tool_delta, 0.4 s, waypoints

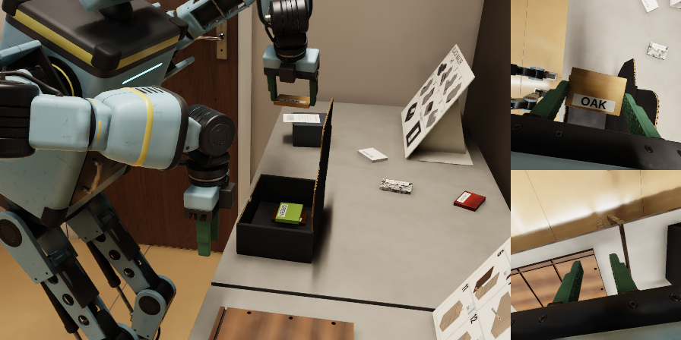R -75 525 821, -1 100 0, 21 0 98, 40. L 90 377 1186, 10 91 39, 96 2 -29, 79. Base. Camera 669, 1 43 90, 100 -1 0

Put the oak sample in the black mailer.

R500500500500500500500 L347513561502501493491 B500500500
